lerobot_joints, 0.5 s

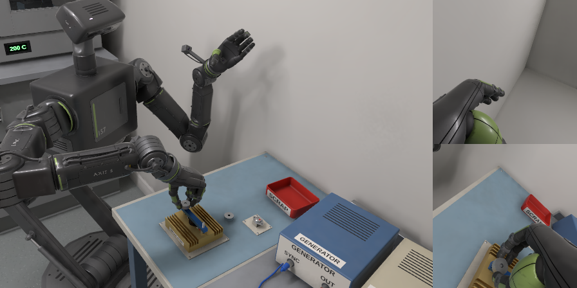R joints 107 56 -100 108 110 -55 -16, 458 -158 72, 0 0 -100, 44 90 0, 18, tips 16 30 124, 23 63 125, 6 62 125, -10 43 56, -22 41 51. L joints 35 15 1 138 32 -36 69, 418 144 393, 45 -83 33, -48 -53 -70, 96, tips 15 12 123, 21 -106 124, 4 -106 125, -13 -107 122, -28 -104 102. Torso joints 296. Base. Camera 861 -874 756, -35 78 -52, 90 44 5
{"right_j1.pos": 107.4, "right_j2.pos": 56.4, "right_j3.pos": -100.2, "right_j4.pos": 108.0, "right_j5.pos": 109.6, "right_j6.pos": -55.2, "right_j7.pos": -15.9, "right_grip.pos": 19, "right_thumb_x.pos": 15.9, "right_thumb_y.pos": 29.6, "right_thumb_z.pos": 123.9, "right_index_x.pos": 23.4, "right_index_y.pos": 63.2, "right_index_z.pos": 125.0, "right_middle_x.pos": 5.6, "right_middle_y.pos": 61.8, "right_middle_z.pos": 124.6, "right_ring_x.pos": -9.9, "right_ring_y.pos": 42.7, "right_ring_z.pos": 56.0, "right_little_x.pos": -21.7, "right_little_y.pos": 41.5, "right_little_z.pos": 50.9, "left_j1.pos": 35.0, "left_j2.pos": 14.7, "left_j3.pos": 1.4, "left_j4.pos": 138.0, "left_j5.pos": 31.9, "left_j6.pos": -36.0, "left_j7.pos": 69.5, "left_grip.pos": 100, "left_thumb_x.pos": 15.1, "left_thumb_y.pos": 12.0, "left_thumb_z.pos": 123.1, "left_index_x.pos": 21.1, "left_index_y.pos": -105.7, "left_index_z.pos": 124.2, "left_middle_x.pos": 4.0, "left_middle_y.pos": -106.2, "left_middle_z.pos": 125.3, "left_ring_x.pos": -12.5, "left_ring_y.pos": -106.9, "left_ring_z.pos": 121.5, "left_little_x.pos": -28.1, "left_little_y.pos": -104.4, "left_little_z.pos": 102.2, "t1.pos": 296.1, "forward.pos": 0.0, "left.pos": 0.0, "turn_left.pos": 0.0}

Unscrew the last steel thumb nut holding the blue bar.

{"right_j1.pos": 94.5, "right_j2.pos": 41.3, "right_j3.pos": -85.1, "right_j4.pos": 81.6, "right_j5.pos": 128.5, "right_j6.pos": -90.8, "right_j7.pos": -77.1, "right_grip.pos": 3, "right_thumb_x.pos": 15.3, "right_thumb_y.pos": 44.1, "right_thumb_z.pos": 119.7, "right_index_x.pos": 22.7, "right_index_y.pos": 55.2, "right_index_z.pos": 122.5, "right_middle_x.pos": 5.9, "right_middle_y.pos": 54.7, "right_middle_z.pos": 121.7, "right_ring_x.pos": -10.3, "right_ring_y.pos": 42.4, "right_ring_z.pos": 56.0, "right_little_x.pos": -21.2, "right_little_y.pos": 41.3, "right_little_z.pos": 51.1, "left_j1.pos": 35.3, "left_j2.pos": 14.7, "left_j3.pos": 1.4, "left_j4.pos": 138.0, "left_j5.pos": 31.9, "left_j6.pos": -36.2, "left_j7.pos": 69.6, "left_grip.pos": 100, "left_thumb_x.pos": 15.0, "left_thumb_y.pos": 12.0, "left_thumb_z.pos": 123.1, "left_index_x.pos": 21.1, "left_index_y.pos": -105.6, "left_index_z.pos": 124.2, "left_middle_x.pos": 4.0, "left_middle_y.pos": -106.2, "left_middle_z.pos": 125.3, "left_ring_x.pos": -12.6, "left_ring_y.pos": -106.9, "left_ring_z.pos": 121.5, "left_little_x.pos": -28.1, "left_little_y.pos": -104.4, "left_little_z.pos": 102.2, "t1.pos": 295.0, "forward.pos": 0.0, "left.pos": 0.0, "turn_left.pos": 0.0}
